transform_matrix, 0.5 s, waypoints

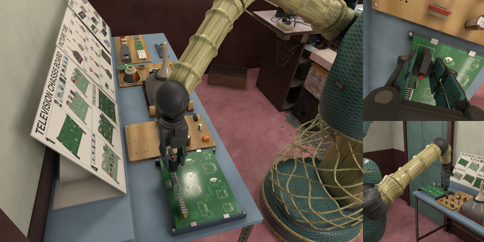R 848 164 66, 0 0 -100, -100 -10 0, 37. Camera 913 668 658, -13 -75 -65, -99 16 2
matrix: 0.096 -0.995 0.000 0.848 -0.995 -0.096 0.003 0.164 -0.003 0.000 -1.000 0.066; gripper: 0.037

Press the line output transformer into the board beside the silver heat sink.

matrix: 0.096 -0.995 0.000 0.848 -0.995 -0.096 0.003 0.163 -0.003 -0.001 -1.000 0.049; gripper: 0.000
